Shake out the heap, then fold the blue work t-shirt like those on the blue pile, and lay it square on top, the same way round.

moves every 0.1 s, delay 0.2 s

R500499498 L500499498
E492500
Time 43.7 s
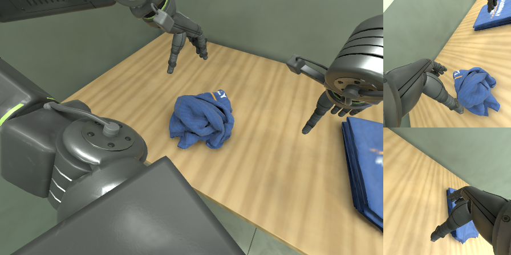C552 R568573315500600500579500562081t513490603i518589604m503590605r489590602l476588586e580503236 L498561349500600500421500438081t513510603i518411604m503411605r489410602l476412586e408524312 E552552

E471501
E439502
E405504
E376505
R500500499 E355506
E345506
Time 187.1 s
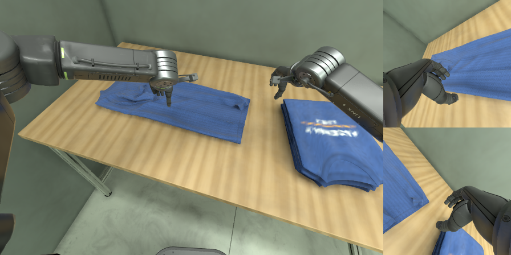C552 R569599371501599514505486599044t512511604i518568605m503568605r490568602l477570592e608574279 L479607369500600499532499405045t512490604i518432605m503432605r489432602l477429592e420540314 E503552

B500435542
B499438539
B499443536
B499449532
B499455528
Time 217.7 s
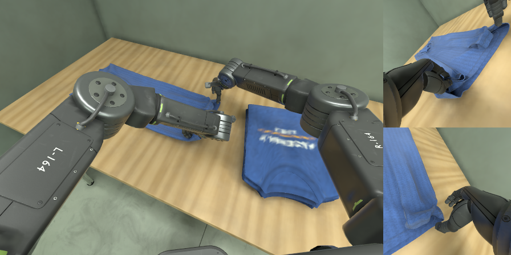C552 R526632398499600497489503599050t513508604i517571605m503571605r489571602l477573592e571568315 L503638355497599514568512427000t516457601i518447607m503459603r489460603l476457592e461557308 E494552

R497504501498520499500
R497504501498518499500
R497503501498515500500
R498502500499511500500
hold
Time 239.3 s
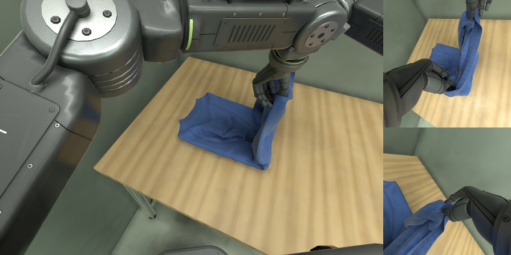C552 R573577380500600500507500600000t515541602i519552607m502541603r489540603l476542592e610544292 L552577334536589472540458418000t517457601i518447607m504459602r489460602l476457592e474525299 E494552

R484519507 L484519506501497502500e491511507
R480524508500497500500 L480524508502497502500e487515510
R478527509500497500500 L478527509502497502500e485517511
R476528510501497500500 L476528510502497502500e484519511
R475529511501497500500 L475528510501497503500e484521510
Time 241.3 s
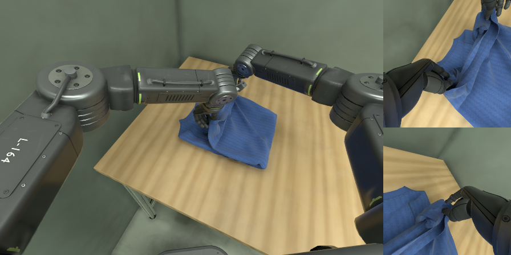C552 R537621399500600500492500600000t515541602i519552607m502541603r489540603l476542592e580562314 L515621353527595486562472426000t516457601i518447607m503459602r489460602l476457592e451554309 E494552

R487515505501499500500 L487515505501498502500
R492508503 L492509503
hold
hold
hold
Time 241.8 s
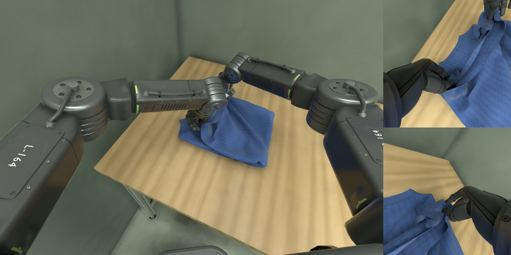C552 R532628402500600500490500600000t515541602i519552607m502541603r489540603l476542592e573566315 L511628355525596488564474428000t516457601i518447607m503459602r489460602l476457592e450560309 E494552

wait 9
R497500499 L497501499
R495503500 L495503500500499500500
R493506502500499500500 L492507502
R491509504 L490510503e499501500
R489511505 L488512504500499499500e497497500
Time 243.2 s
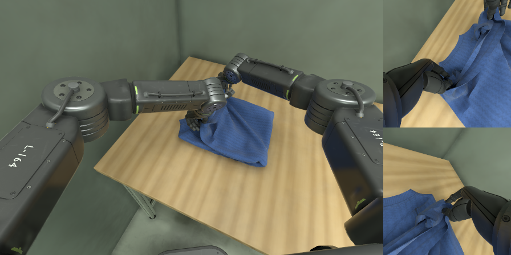C552 R531628402500600500490500599000t515541602i519552607m502541603r489540603l476542592e571566316 L510628356525596488565474428000t516457601i518447607m503459602r489460602l476457592e449561309 E494552

R488512506501498500500 L487513504500498499500e500493501
R488513505 L487513504e501496501
R490512505501498499500 L488512503501498500500e501500501
R492510503 L491509503e500502500
R493507502 L493507501
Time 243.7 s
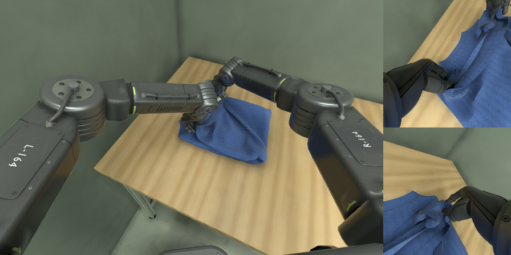C552 R527634405500600500488500599000t515541602i519552607m502541603r489540603l476542592e563570317 L506634358526596488566474429000t516457601i518447607m503459602r489460602l476457592e448559309 E494552

R495504500 L495504501500499500500
hold
hold
hold
hold
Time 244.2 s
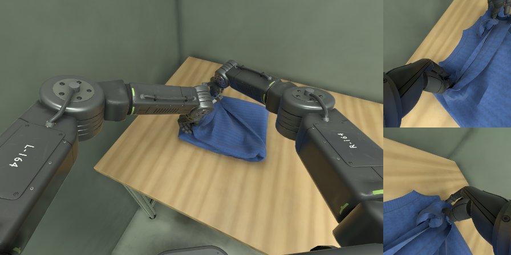C552 R525636406500600500487500599000t515542602i519552607m502541602r489540603l476542592e559571317 L503636359526596489567474430000t516457601i518447607m503459602r489460602l476457592e448559309 E494552

Rt504530478i497470486m502494497 Lt502472479i498530486
Rt501519488i497478491m502498499r500504500l500504500 Lt500483490i499522491m500501499r500496500l500497500
Rt499499499i499491496m501506501r500507500l500509501 Lt497503500i499509496m500493501r500490501l500493500
Rt497487502i497499498m500510502r500510500l500510500 Lt496515504i500502499m500489503r500492500l500490500
Rt496485503m500510502 Lt496518504i502502499m500489503r500493499l500493500
Rt497485503i497501499r500506500l501504499 Lt496517503m500492502r500496499l501495500
Rt498490502m501502501 Lt498507501m500498501
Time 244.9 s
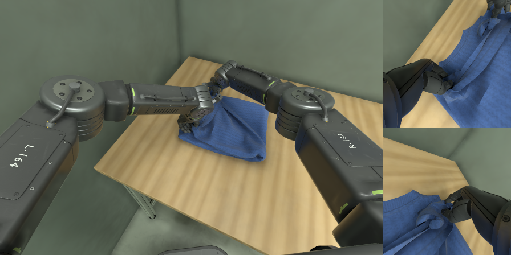C552 R525636406500600501487500599002t514535602i519551605m503549604r489548602l476551592e559571317 L503636359526596489567474430002t515465603i517449606m503451604r489452603l476450592e448560309 E494552

Rt499494501 Lt500501500l500499500
Rt500492500i500505501m500503500r500505500l500505500 Lt500501500i500496500m500498500r500496500l500496500
R499499498t500488499i501509500m500508499r500509500l500509500 L498499499t500507500i500490500m500492500r500491500l500491500
R498499499t501489499i501508501 L496499501t500507500i500491500m500492499
R495499501t501492499m500505500l500505500 L492498503
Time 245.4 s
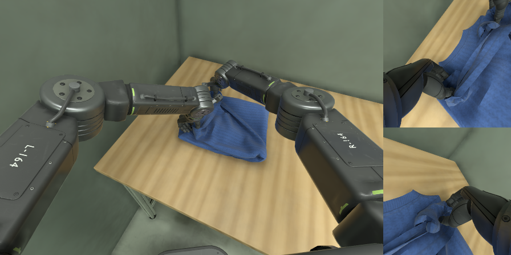C552 R525636406500600501487499599019t512521605i517553605m504553606r489553602l477554592e559571317 L503636359526596489567474430015t512475605i518448606m503447606r489448602l477446592e448559309 E494552

R492497502 L489498505r500498500
R490495502500500500500 L486496506
R489491502500498500500t501500500i500498499r500499500l500499500 L485493506t500503500i500498500m500498500r500497500l500497500
R491485500500495501500t500503500i500499499m500501500r500500499l499500500 L486485506t500503500i500497500m500497500r500497500
R493477498500490501500t500503501i500504500m500504500r500504500l500504500 L489477505501500501500t500503500r500497500l500497500
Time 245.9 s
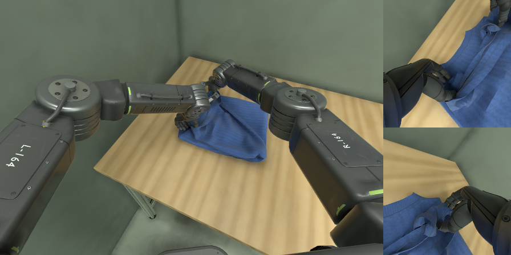C552 R523636407500600500487500599038t512510604i518561606m504560605r489561602l477562592e554572317 L500636360526596489567474430030t512482604i518439606m503439605r489439602l477438592e446559309 E494552

R495469496500485500500i500506500m500505500r500506500l500506500 L494468503502500503500t500504500i500497500m500497500r500497500l500497500e497480501
R497463494500482500500t500499500i500507500m500505500r500506500l500506500 L498464500504500505500i500497500m500497500r500497500l500497500
R498463492500480500500t500498500m500504500r500504500l500504500 L501464498505500505500t501504500i500496500m500496500r500496500l500496500e504470500
R499468492500481501500 L502469497504500504500e508471500
R499479494500486501500 L502480497t500502500e507481500
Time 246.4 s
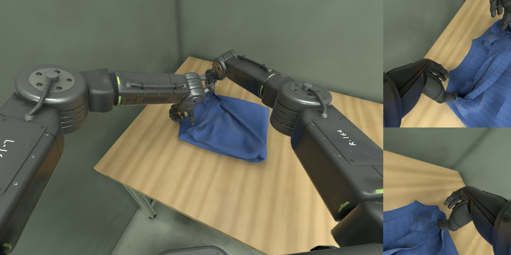C552 R520627408500600500473500596040t513513604i518565605m504565605r489566602l477568592e557568318 L496627363523597491567477430039t512486604i518435606m503435605r489435602l477433592e443553309 E494552

R499489496 L501490498
hold
hold
hold
L499499499501500500500
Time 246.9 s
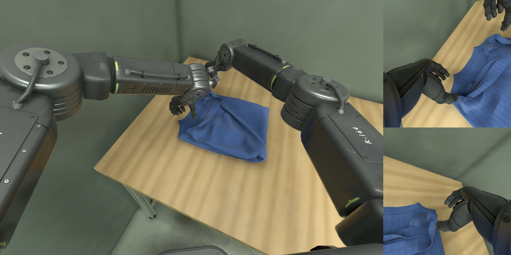C552 R519619406499600500456500590044t512511604i518567605m504568605r489568602l477570592e561565318 L497619362520598494568482429044t512489605i518432606m503432605r489432602l477430592e444546309 E494552

hold
R500499497
R500500497
hold
hold
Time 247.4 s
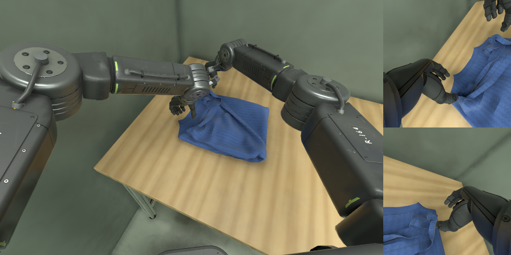C552 R520619406499600500456500590044t512511604i518567605m504568605r489568602l477570592e562565318 L497619362520598495568483429044t512489605i518432606m503432605r489432602l477430592e444545309 E494552

R500499497
hold
hold
R501499497500502499500i500501500r500501500l500501500 L503501496500500501500
R502499497500503499500t500498500i500502500m500502500r500502500l500502500 L507502493t500501500i500499500m500499500r500499500l500499500e510498500
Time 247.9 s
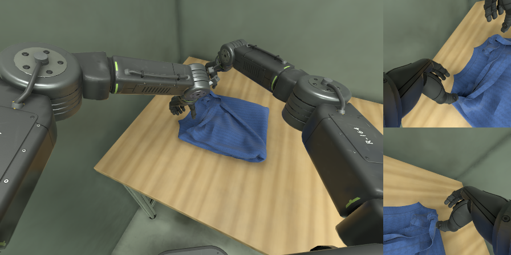C552 R520619406499600500456500590044t512511604i518567605m504568605r489568602l477570592e562565318 L497619362520598495568483429044t512489605i518432606m503432605r489432602l477430592e444545309 E494552

R503501496500505499500r500502500 L511505488500500502500e514498500
R505503496500506500500t500498500i500502500m500502500r500502500l500502500 L514506486500500502500t500502500i500498500m500498500r500498500l500498500
R505506496500507500500t500497500i500503500m500503500r500503500l500502500 L516510484500500502500e515509501
R505508496500508500500t500498500m500502500 L515512485500500503500t500502500i500498500r500498500e512518501
R503511496500508499500t500498500i500502500m500502500r500502500l500502500 L512515488500501503500m500499500l500499500e509524501
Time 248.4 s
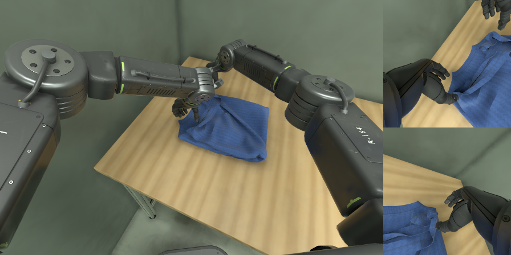C552 R521620405500600500461500592048t512509604i518570605m503570605r489570602l476572592e564565318 L501620359518598495568484429047t512490605i518431606m503431605r489430602l477428592e448545309 E494552

R502512497500507499500e496502500 L509516491500501503500e507528499
R501516497500505499500t500499500m500501500r500501500 L506519494e507527500
R501518498500504500500 L504520495501500502500e507523499
R500522497500503500500 L502521496501500502500e508522499
R500522498 L501520496501500502500
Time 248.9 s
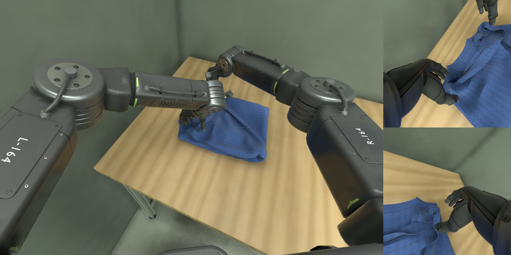C552 R523625405501600500470501595053t512507604i518572605m503572605r489573602l476575592e564567317 L505627355514599494568487428050t512492605i518429606m503430605r489429602l477427592e451555309 E494552

R500520498 L500517497501500502500
R500516498501501500500 L500513498
R499509498 L499508499
hold
L499501499
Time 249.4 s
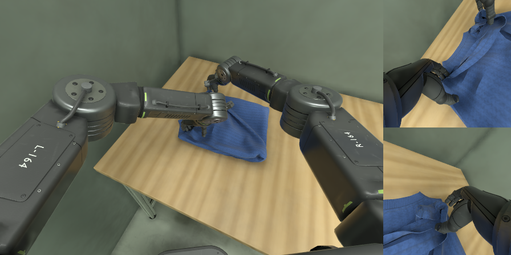C552 R523633405500600500472501596053t512506604i518572605m503572605r489573602l476575592e561570317 L506634354511599495569489428050t512492605i518429606m503429605r489429602l477427592e453560309 E494552

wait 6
R499498498
hold
hold
Rt500502500i500499500r500495500l501495500 L499498499t500498500r500505500l500505500
R499498497t501514499i499492500m500496500r500493500l501493500 Lt501490499i500505500m500502500r500506500l500506500
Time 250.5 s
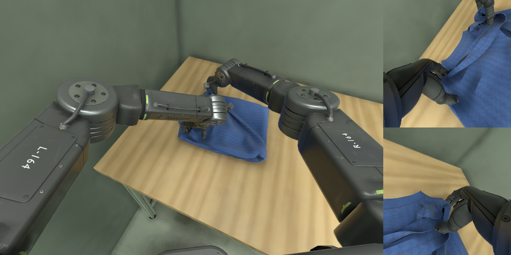C552 R522634405500600500473500596053t512506604i518572605m503572605r489573602l476575592e560571317 L506636355511599496569489428050t512492605i518429606m503429605r489429602l477427592e454560309 E494552

R499497497t502530494i499484499m500492499 L499497499t500498500i500502500r500502500l500501500
Rt504543484i499476495m500486497r500496500l500496500 Lt500497500i500504500m500505500r500502500l500502500
Rt503533486i500479495m500485497r500493500l500493500 Li500503499m500505500
Rt501512496i500488497r500490500l500490500 Lt501486498i500508499m500502500r500504500l500504500
Rt500497503i500494499m500495500r500490500l500490500 Lt500499500i500502500m500501500r500501500l500501500
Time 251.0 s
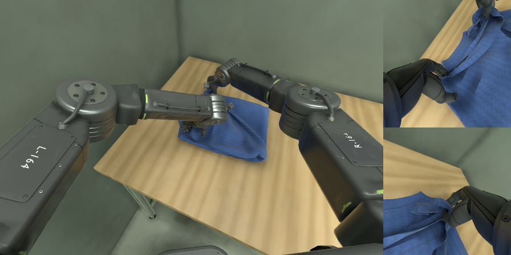C552 R522634405500600500473500596004t515541596i517553603m503561603r489565602l477567592e561571317 L506635355511599496569489428041t513487604i518433606m503433605r489434602l477432592e453560309 E494552

Rt499494504i500495499m500499501r500492500l500493500 Lt500493499i500504500m500503500r500505500l500504500
R500498498t499490505i500499500m500502502r500498500l500499500 Lt501485496i500510498m500508499r500506500l500506500
Rt498483506i500505501m500506502r500505500l500505500 Lt500501500i500501500m500503500r500502500l500502500
Rt499480505i500510502m500507502r500509500l500509500
Rt499484503i500509501m500506501 Lt499510502
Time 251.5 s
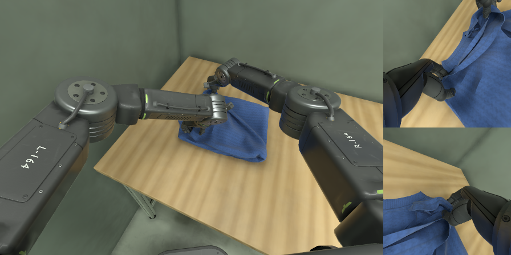C552 R523634405500600500473500596010t514532602i518553604m503557604r489556602l477557592e561571317 L506635355511599496569489428018t514472602i518444604m503440604r489440602l477439592e453560309 E494552

L499498499
Ri500502500
hold
hold
R499498498t500503500r500495500l500495500 Lr500504500l500504500
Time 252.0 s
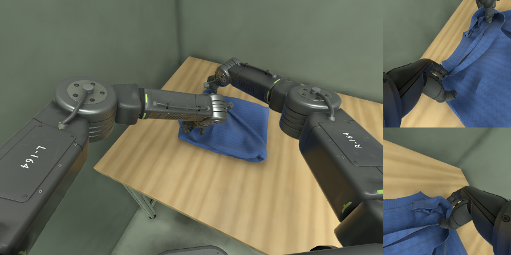C552 R523634405500600500473500596033t512516605i518562605m503563605r489563602l477564592e561571317 L506635355511599496569489428031t513482604i518439605m503439605r489439602l477437592e453560309 E494552

Rt501510498i500496499m500498499r500494500l500494500 Lt501490498i500505499m500502499r500505500l500505500
Rt500503500i500498500m500498500r500498500l500499500 Lt500498500i500501500m500502500r500502500l500501500
Rt500506499i500497500m500498500r500498500l500498500 Lt500493499i500503500r500502500l500502500
Rt501513496i500494499m500496499r500498500l500498500 Lt501482494i500510498m500506499r500502500l500502500
Rt500501500i500499500m500499500r500499500l500499500 Lt500501500i500500501m500500501r501500500l500501500
Rt501508498i500495499m500497499r500497500l500497500 Lt501493498i500504499m500503499r500503500l500503500
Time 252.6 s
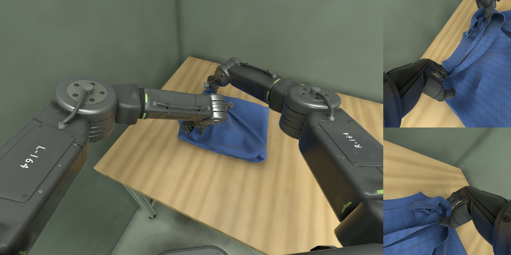C552 R522634405500600500473500596024t513524604i518559605m503560605r489558602l477560592e561570317 L506635355511599496569489428022t513476603i518442605m503441605r489443602l477441592e453560309 E494552

Rt502517493i500490497m500494498 Lt502485494i499509497m500506498r500504500l500504500
Rt503526487i499485495m500491497r500497500l500497500 Lt503475489i499515495m500509497
Rt502517492i499490497m500494499r500497500l500497500 Lt502483493r500503500l501503500
Rt503520489i499485495m500493499r500497500l500497500 Lt503481489i500515494m501507498r500503500l501503500
Rl500497500 Lt503483490i500515494m501505499r500504500l500504500
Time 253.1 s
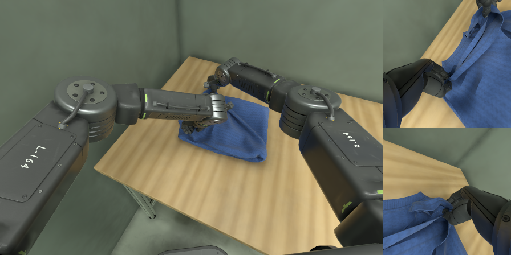C552 R522634405500600500473500596000t514540599i517552603m503552602r489554602l477556592e561570317 L506635355511599496569489428000t514460599i517450603m503449602r489447602l476446592e453560309 E494552

Rt504523485i500480492m500493498r500497500l500497500 Lt503478485i499519492m500507498
Rt505524484i500478491m501492497r500497500l500497500 Lt503477484i498520491m500507497r500503500l500503500
Rt505525483m501492497r500497500l500497500 Lt503476483i498521491m500508497
Ri500477490m501492497r500497500 Li498522490r500502500l500502500
Rt504524483i497476490m500493498r500497500l500497500 Lt504475483m501508497r500502500l500502500
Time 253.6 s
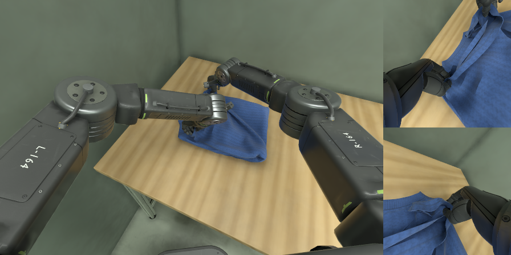C552 R522634405500600500473500596000t515543599i520553605m504547603r489549602l477551592e561570317 L506635355511599496569489428000t514458599i517449604m503452603r489452602l477451592e453560309 E494552

Ri497475489m500493497 Lt504475482i499523490m501508497r500502500l500502500
Lt503475482m501509497r500502500
Rt505525482i499474488m501493497r500499500l500499500 Lt503474481i497524489r500502500l500502500
R500497498 L499497498m500509496r500502500
R500494499r500499500l500499500 L499495498500500499500t504473480i498524488l500502500
R500491500i498473488 L498491498500500498500m500509495r500502500
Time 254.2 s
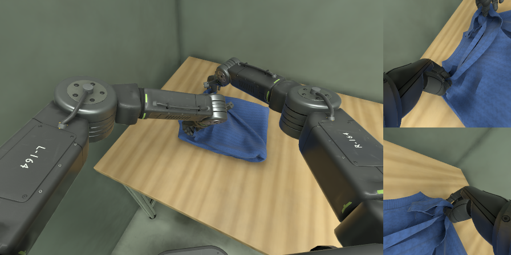C552 R522634405500600500473500596000t514544599i519554606m504545603r489546602l476547592e561570317 L506635355511599496569489428000t515458600i519450605m504454604r489455602l477454592e453560309 E494552

R500488502 L497488498
R501486503i498473488r500499500 L496485497500500497500
R501485503m500493497l500499500 L497484497
R502485503 L497484497500500497500t504473480e492489501
R502486503t505525481 L497485498499500498500e496487501
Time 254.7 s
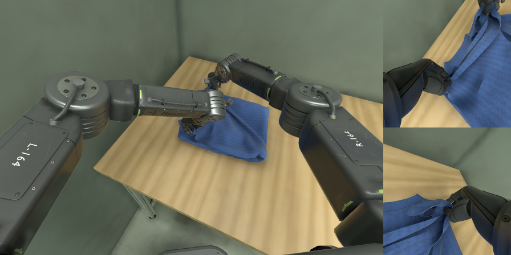C552 R523629406500600500473500596000t514544599i518554606m503545603r489545602l476547592e560569317 L505630354514599496568487428000t515458600i518450605m504454604r489457602l477455592e450557309 E494552

R501488502i498472488 L497487498499500498500m500509496e497484501
R501490501t505526481 L497489498499500498500i499525488e498487501
R500492500i498472487r500499500 L498492498e499490500
R500494500m501493497l500499500 Lt504473480
Lm500509495l500501500
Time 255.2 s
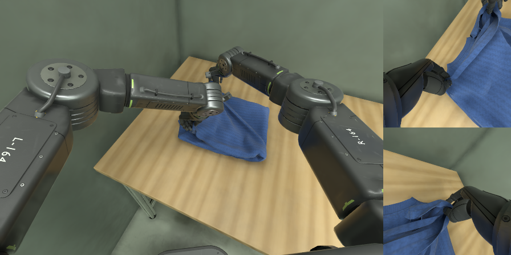C552 R524625408500600500473500596000t514544599i518554606m503544603r489544602l476546592e560567318 L504625354516599495568485428000t515457600i517450606m504454604r489457602l477455592e448552309 E494552

Rt505527480 L499499499i499526487
Ri498471487r500499500
hold
Lt504472480
Ri498470486l501499500
Lr500501500
L499500499m499510495
R498501498 L497502500e502498500
R497504498501500500500 L495504500e501497500
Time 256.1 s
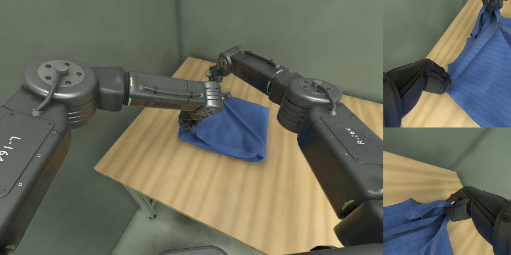C552 R524625408500600500473500596000t514545600i518554607m503543603r489543602l477544592e559567318 L504625354517598495568485428000t516456600i518449606m505454604r489457602l477456592e448551309 E494552

R495507498 L492507501t504472479l500501500e501496500
R495510498502500500500 L491510502i498528486
R494513498502500500500 L490513502499500501500r500501500
R494514499503500501500 L490514502
R494515499 L489515502
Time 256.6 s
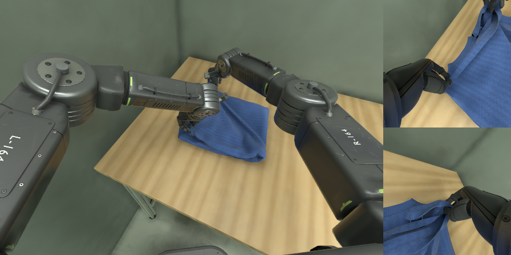C552 R522627409500600501473499596000t514545600i518554607m503543603r489543602l477544592e557568318 L502627354517598495568485428000t516456600i518449606m501457603r489458602l476457592e448550309 E494552

R494515498502500501500 L490515502
R495515497 L491515501499500501500
R495512497502500500500 L492513501
R497509498 L494510500
R498506497 L496507500
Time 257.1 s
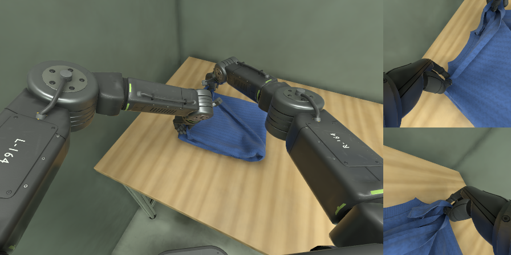C552 R520634409499600504473496596000t514545600i519555607m503543603r489543602l477544592e552573317 L498634355515599493568484429000t516456600i518449606m501457603r489459602l477457592e447554309 E494552

R499503497
hold
L499500499
hold
hold
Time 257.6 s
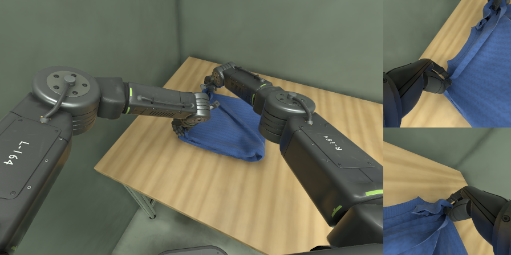C552 R520637409499600505473495596000t514545600i519555607m503543603r489543602l477544592e550574317 L497637356515599493568484429000t516456600i518449606m501457603r489459602l477457592e447556309 E494552

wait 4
R502498496 L502499498 B500500501
R509498494500501500500 L507499497500501500500 B502502505
R518498492500502500500 L514499496500502500500e514499500 B504504510
R527499489500503500500 L521500494500503500500e518500499 B505506514
R534500487500504500500 L526500493500504500500 B506508517
R539499485500505500500 L531499490500504500500 B507509519
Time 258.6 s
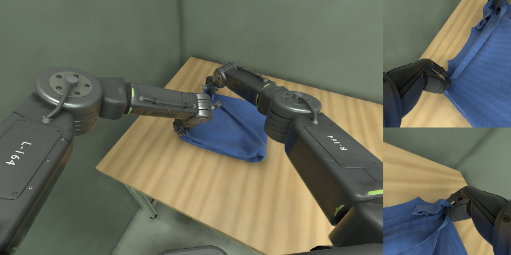C552 R523637408499600505474495596000t514545600i519555607m503543603r489543602l477544592e557573317 L499637355515599492567484428000t516456600i518449606m501457603r489459602l477457592e449555309 E494552

R540499484500505500500e544494492 L532499489500505500500 B508509520
R538499485500504500500e538494492 L530499490500504500500 B507508519
R533499486499504500500 L526499491500504499500 B506507516
R524499488 L519499493 B504505511
R515498492 L512499494501502499500 B502503506
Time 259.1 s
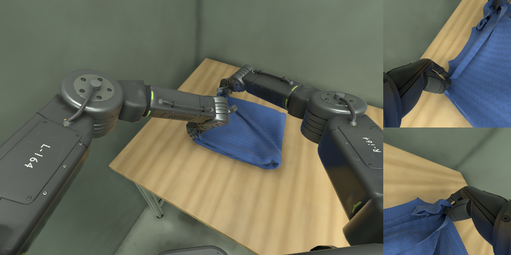C552 R539637403500600506481494598000t514545600i519555607m503543603r489543602l477544592e576571313 L512637352514599491563484424000t516456600i518449606m501457603r489459602l477457592e458557308 E494552

hold
hold
L499499499500500500500
hold
hold
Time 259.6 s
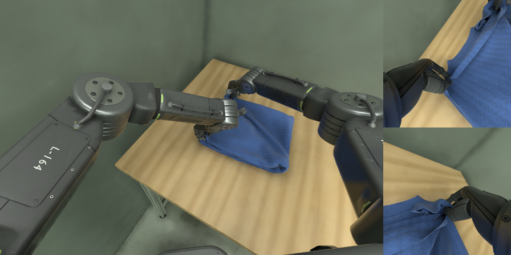C552 R544637401499600505482495598000t514545600i519555607m503543603r489543602l477544592e580570312 L516637350514599492561484422000t516456600i518449606m501457603r489459602l477457592e461558308 E494552

hold
hold
R500499499t505526481i498471487 L499499500t503473480i498527487m503507497
R500499501t502515491i498477492m501497499r500502500l499503500 L499499501t501483490i498521492m502504499r500497500l500498500e500507500
Rt500494502i499491497m501506501r500508500l499507500 L498499502t498505501i499506497m501495501r500490500l500493500e498510500
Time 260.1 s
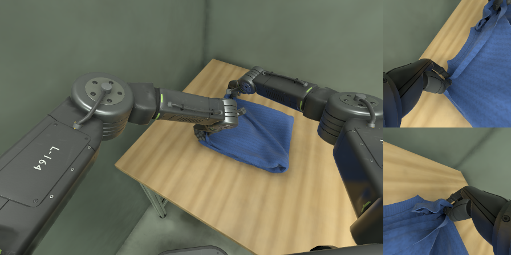C552 R544637401500600504482496598000t514545600i518555607m503543603r489543602l477544592e580570312 L516637351514599491561484423000t516456600i518449606m502457603r489459602l477457592e461558308 E494552

R498498501t499485505i499494499m501506502r500507500l500507500 L497499502t496513504i499503499m500495502r500493500l500494500e497510500
Rt498478504i499500498m501513502r500508499l500508500 L497498501t495520504i498496499m500489502r500490500l501492500e497508500
Rt498483504i499498499m500507502r500502500l500503500 L497498501t496516503i499500499m500494501r500497500l500496500e497509500
R499498499t499486501i500505500m500507501r500506500l500507500 Lt499512501i499494500m500493500r500493500l500492500e495508499
R499498499t500497500i500502500m500501500r500503500l500503500 L497499501t500502500i500499500m500499500r500498500l500497500
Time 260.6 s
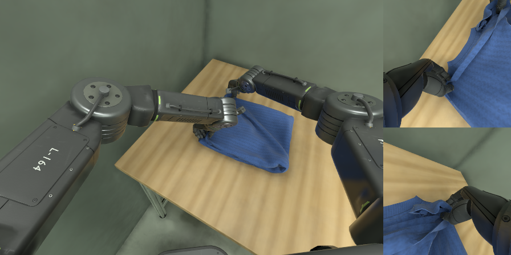C552 R544637402500600504482496598014t512526605i517552605m504554605r489552602l477553592e579571312 L516636352514599491561484423013t512473605i518448605m503448606r489448602l477448592e459560308 E494552

R498498500t501495499i500507500m500506499r500508500l500508500 L497499501t501504500i500493501m500495500r500494500l500493500e496508499
R498497499t501501500i500502500m500501500r500502500l500502500 L497498501t501500500i500498500m500499500r500498500l500497500e498508500
R498493499499497500500t500495500i500507500m500506500r500507500l500506500 L497494501500500501500t500506500i500493500m500493500r500493500l500492500
R498489498498494500500t500498500i500503500m500502500r500502500l500502500 L497490500500500503500t500501500i500499500m500499500r500499500l500499500
R497485497496490499500t500493500i500508500m500507500r500508500l500507500 L497486500501500503500t500506500i500494500m500494500r500494500l500494500
